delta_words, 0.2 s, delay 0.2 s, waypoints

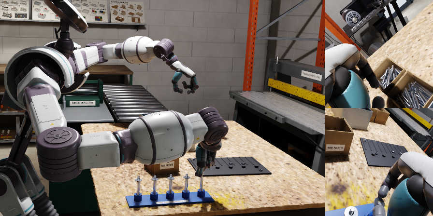R 156 525 1379, -11 99 12, 38 -7 92, 8, tips 24 37 134, 27 74 136, 9 55 84. L 130 393 2149, 0 100 0, -100 0 0, 8, tips 24 -38 133, 26 -79 136, 9 -54 93. Base. Camera 615, 1 21 98, 100 -4 0

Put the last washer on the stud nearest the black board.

R right 1 down 2 tipnear 4 ccw 1 tipright 12 close 8t500504499i500498499m500500500 L right 0 tipaway 0 close 1t500500500i500500500m500500500
